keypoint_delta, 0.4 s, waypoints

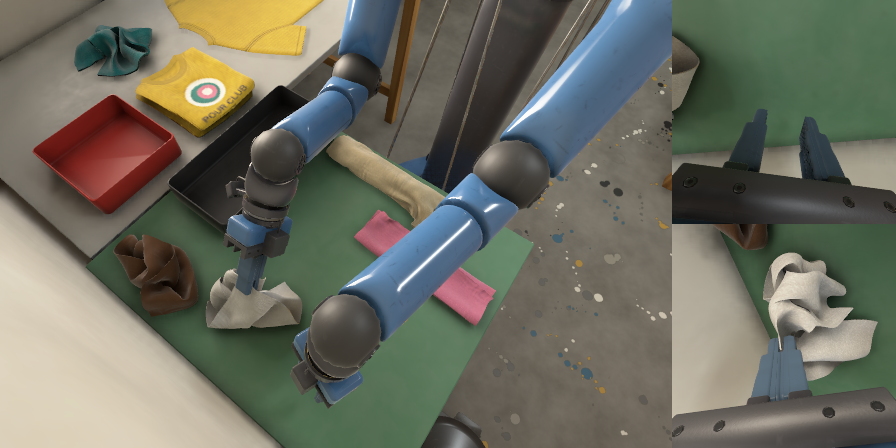R -140 610 211, -28 75 -60, 57 63 53, 3. L -24 635 65, -17 98 -12, 55 -1 -83, 36. Base. Camera 1503, 1 88 47, 100 -1 0

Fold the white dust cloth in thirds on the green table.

R497499502499497495504502500 L495502502499499501499499501 B500500500
